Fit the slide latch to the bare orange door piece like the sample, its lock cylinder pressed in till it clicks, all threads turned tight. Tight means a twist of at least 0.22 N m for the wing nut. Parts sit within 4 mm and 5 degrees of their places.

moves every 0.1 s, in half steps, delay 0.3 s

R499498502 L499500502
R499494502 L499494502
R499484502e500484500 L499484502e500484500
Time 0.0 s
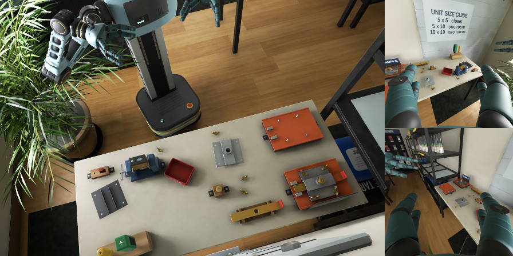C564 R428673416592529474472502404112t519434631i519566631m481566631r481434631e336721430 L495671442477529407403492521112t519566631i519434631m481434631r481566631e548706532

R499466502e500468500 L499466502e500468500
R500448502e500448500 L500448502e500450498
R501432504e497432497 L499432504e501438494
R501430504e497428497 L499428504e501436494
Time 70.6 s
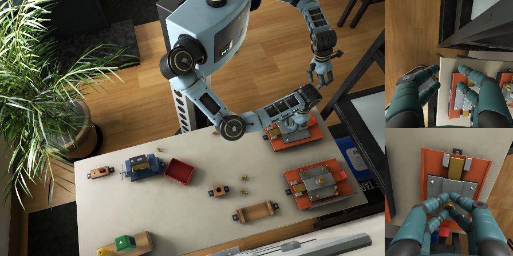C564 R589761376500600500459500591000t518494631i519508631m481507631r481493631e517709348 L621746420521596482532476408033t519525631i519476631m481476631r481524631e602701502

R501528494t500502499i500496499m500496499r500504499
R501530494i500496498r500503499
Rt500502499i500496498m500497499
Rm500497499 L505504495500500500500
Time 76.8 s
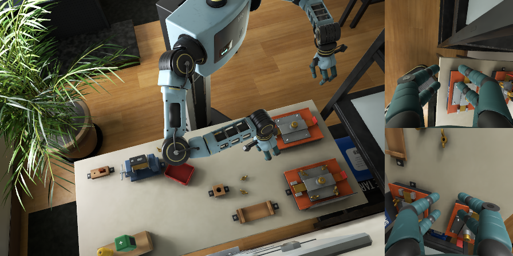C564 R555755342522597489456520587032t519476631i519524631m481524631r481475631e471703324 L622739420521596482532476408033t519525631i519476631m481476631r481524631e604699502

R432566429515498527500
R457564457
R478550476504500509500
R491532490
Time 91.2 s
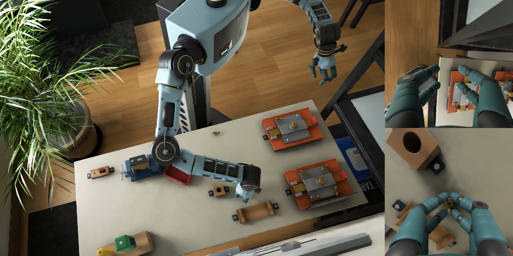C564 R534778308500600500546500589001t519493632i519510632m481511631r481490631e463701324 L621738420521596482532476408033t519525631i519476631m481476631r481524631e604699502

R510460506498486499500t500505498i500492497m500494498r500504498
R523444521492468492500t500508497i500489495m500490496r500506496
R535440537485446487500t500506497i500491496m500493497r500504497
R547448551480428484500t500505498i500492497m500494498r500505498
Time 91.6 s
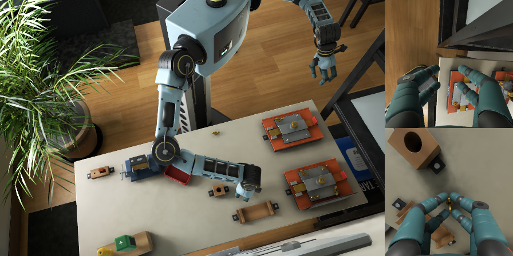C564 R534777309501600500545500589001t519492631i519509632m481512631r481494631e463700324 L622738420521596482532476408033t519525631i519476631m481476631r481524631e604699502

R554456557476418483500t500506497i500490495m500493497r500506497
R559462560474414485500t500507497i500489494m500491496r500508496
R560468562473412490500t500508497i500487494m500490496r500510496
R562472564474412494500t500509496i500486493m500489495r500511495
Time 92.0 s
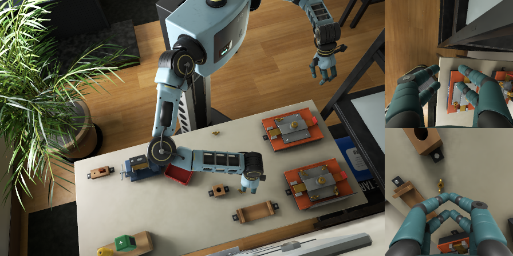C564 R539767314508599493519506598000t519494630i519506631m481508629r481495629e461697323 L621738420521596482532476408033t519525631i519476631m481476631r481524631e604699502

R562476564475410498500t500507497i500489495m500492496r500508496
R564478563478410501500t500501500i500497499m500499500r500500499
R564482563481410504500m500500499
R564486565483410506500m500500499
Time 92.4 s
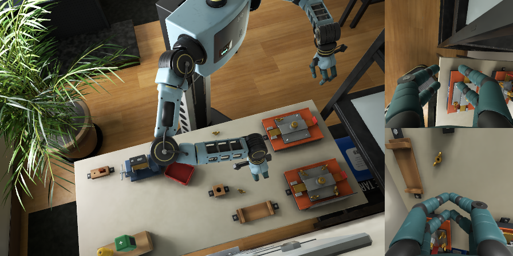C564 R548762323518597485479518596000t519495630i519506630m481508629r481496629e463697323 L621738420521596482532476408033t519525631i519476631m481476631r481524631e604699502

R564486565483410508500t500501499m500499500r500501500
R564488563484408510500i500497498r500501500
R564490563484408512500m500498500e583500503
R564494563485408516500
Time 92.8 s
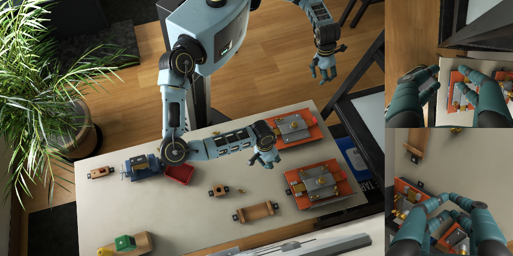C564 R557759333524596484437528572000t519494631i519507631m481509629r481495629e470699323 L621738420522596482532476408033t519525631i519476631m481476631r481524631e604699502

R564496563488410519500r500502499
R563500561491410525500t500502499
R563504561494412528500
R563508559499412531500
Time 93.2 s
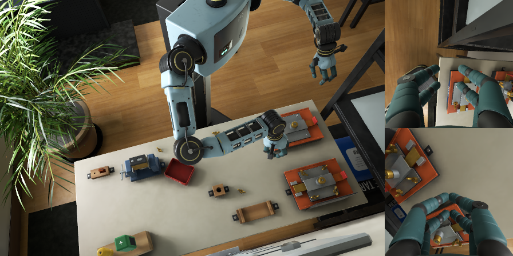C564 R569757345524596488407527525000t519493631i519507630m481508630r481494630e482700323 L621738420522596482532476408033t519525631i519476631m481476631r481524631e604699502

R563514559501414533500
R558526554505420530500
R550536546506430525500
R532544532506452517500
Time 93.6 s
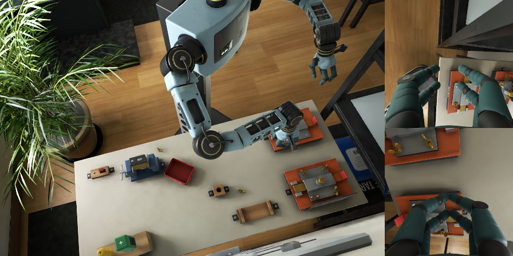C564 R578757355513599494403512479000t519494630i519507630m481508630r481494630e498699326 L622738420522596482532476408033t519525631i519476631m481476631r481524631e604699502

R518544516504472507500
R508534506
R502522500500496500500
hold
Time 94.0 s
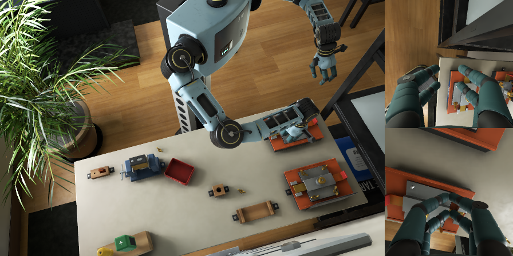C564 R585762363500600500416500446000t519494630i519507630m481508630r481494630e512698334 L622738420521596482532476408033t519525631i519476631m481476631r481524631e604699501

hold
hold
hold
R489490486499496494500
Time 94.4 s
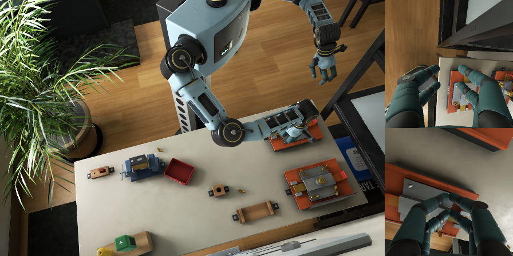C564 R586765363500600500417500444000t519494630i519507630m481508630r481494630e514699336 L621738420522596482532476408033t519525631i519476631m481476631r481524631e604699501

R475476473495492489500t500497500i500502500m500502500r500497501
R454468451491486478500t500487501i500512501m500510501r500488502
R433468433485482471500t500482501i500518501m500515501r500482501
R416472419483476469500m500514501r500484501
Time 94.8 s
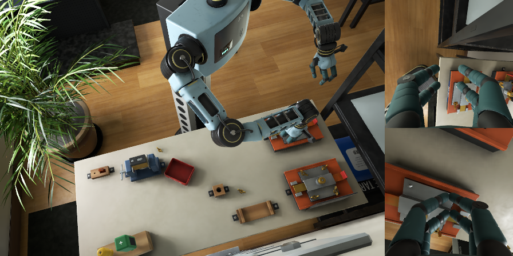C564 R585765363501600499418501443000t519494630i519507630m481509630r481494630e514699336 L622738420521596482532476408033t519525631i519476631m481476631r481524631e604699502

R403474409481474472500
R397480401481470480500
R394486397481470490500i500501500
R393494393482470502500
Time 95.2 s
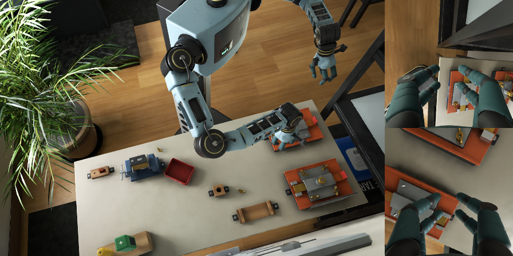C564 R575759353517598492425508435030t519477631i519523631m481522631r481478631e499696326 L621738420521596482532476408033t519525631i519476631m481476631r481524631e604699502

R393500393486470511500
R395508391492470518500
R397514390499470523500
R402522393509470529500
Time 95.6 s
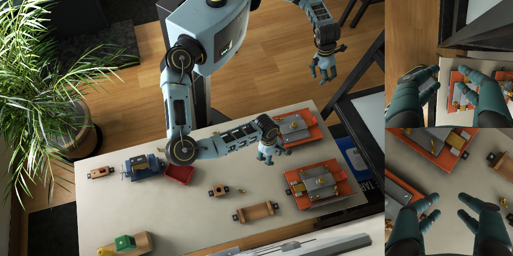C564 R559757337525596486437505423033t519475631i519525631m481525631r481476631e477690318 L621738420521596482532476408033t519525631i519476631m481476631r481524631e604699502

R407530398516472533500
R417544408520474532500
R431556422519478528500
R452560445515484519500
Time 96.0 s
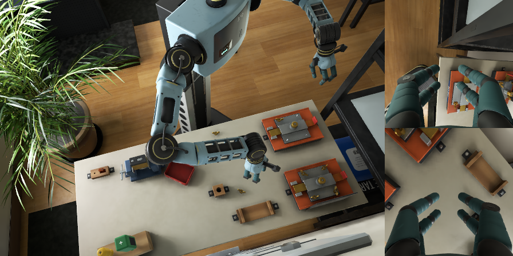C564 R543758321515598489450498414033t519475631i519525631m481525631r481476631e463684317 L621738420521596482532476408033t519525631i519476631m481476631r481524631e604699502

R472556469
R489540486503496505500
hold
hold
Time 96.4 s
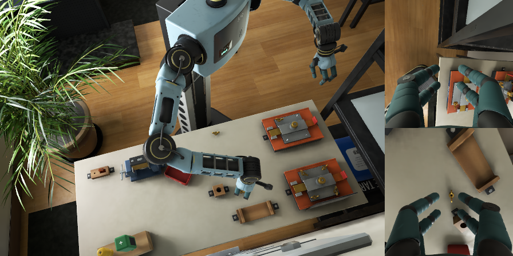C564 R533766310502600499460500408033t519475631i519525631m481525631r481476631e461683318 L622738420521596482532476408033t519525631i519476631m481476631r481524631e604699502

hold
hold
R501512496t500506500i500494500m500495500r500506500
R499520496
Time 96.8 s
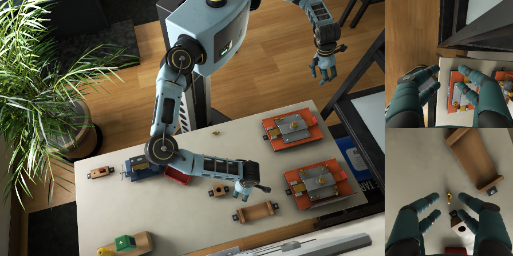C564 R531769309500600500461500408033t519475631i519525631m481525631r481476631e462685318 L621738420521596482532476408033t519525631i519476631m481476631r481524631e604699502

R499532496t500506500i500494500m500495500
R499536496500502500500t500506500i500494500m500495500r500506500
R499538496t500506500i500494500m500495500r500506500
R501536498t500506500i500494500m500495500r500506500
R501532498t500506500i500494500m500495500r500506500
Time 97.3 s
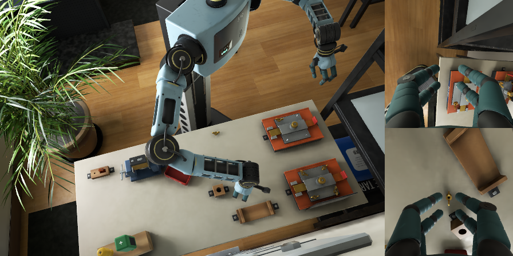C564 R531772309500600500461500408021t519481631i519519631m481520631r481481631e463685318 L621738420521596482532476408033t519525631i519476631m481476631r481524631e604699502

R501524498t500506500i500494500m500495500r500506500
R499516496t500506500i500494500m500495500r500506500
Rt500506500i500494500m500495500r500506500
Ri500494500m500495500r500505500
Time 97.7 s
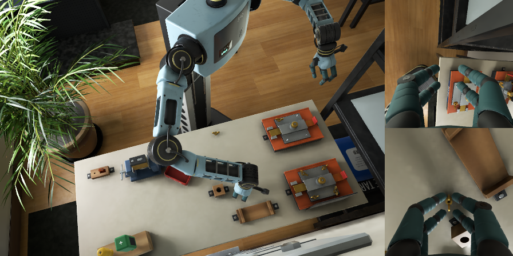C564 R531777309500600500460500408007t519489631i519512631m481514631r481488631e465688318 L621738420521596482532476408033t519525631i519476631m481476631r481524631e604699502

Rt500500499i500499499m500495500
R501506496t500504498i500494497m500496498r500504498
Rt500509496i500488494m500491495r500510495
Rt500513494i500483491m500486492r500516491
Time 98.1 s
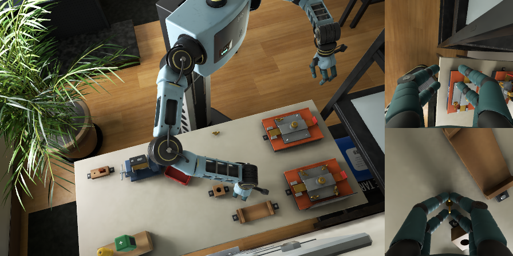C564 R531778309500600500460500408000t519493632i519509633m481510632r481493632e465688318 L622738420521596482532476408033t519525631i519476631m481476631r481524631e604699502

Ri500482491m500484492r500516491
R501498498m500485493
R501492498r500515492
R501480496
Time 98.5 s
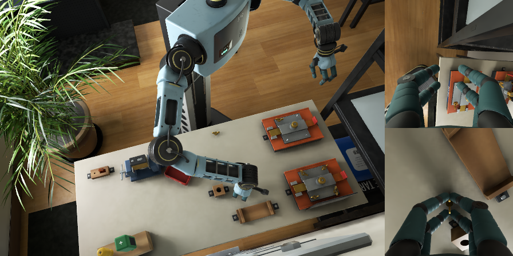C564 R531778309500600500460500408000t519494631i519508631m481509631r481494631e465688318 L621738420521596482532476408033t519525631i519476631m481476631r481524631e604699502

R501470496
R499462496
R499460496
R501470496
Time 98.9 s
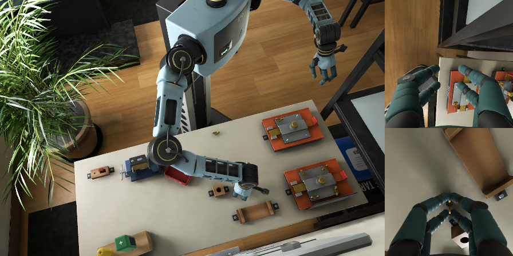C564 R531776309500600500460500408000t519494631i519508631m481509631r481495631e464688318 L622738420521596482532476408033t519525631i519476631m481476631r481524631e604699502

hold
hold
hold
hold
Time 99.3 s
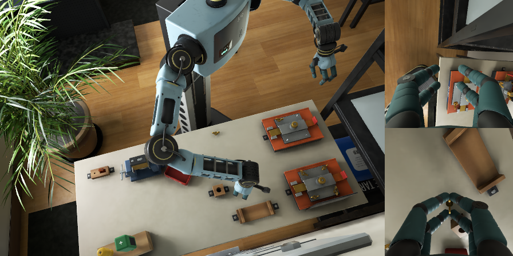C564 R531770309500600500460500408000t519494631i519508631m481509631r481495631e462685318 L621738420521596482532476408033t519525631i519476631m481476631r481524631e604699502

R515494513497500495500
R531484530491500488500
R553470553483500479500e500492498
R570462570480502474500e507492496
R583458584479502472500
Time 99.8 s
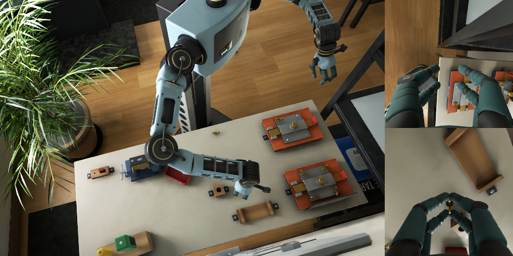C564 R532769310500600499460500408000t519494631i519508631m481509631r481495631e462685318 L622738420521596482532476408033t519525631i519476631m481476631r481524631e604699502

R591460592484502473500
R598464594490502476500
R598470596496502481500
R600476596503500485500
